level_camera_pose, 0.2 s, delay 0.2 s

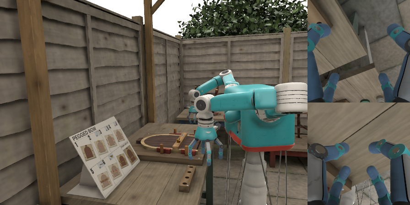R 296 452 1857, -1 100 -1, 99 1 -15, 41, tips 0 -27 123, 28 0 123, 0 27 123, -28 0 123. L 193 372 940, 0 100 1, 100 0 -2, 102, tips 0 58 123, 57 0 123, 0 -58 123, -58 0 123. Base. Camera 557, -1 15 99, 100 4 0
R574613714499600499599501485041t500500500i500500500m500500500r500500500 L548593485500600501600500498102t500500500i500500500m500500500r500500500 B500500500

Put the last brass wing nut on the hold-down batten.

R584615739499600500598501483042r500500501
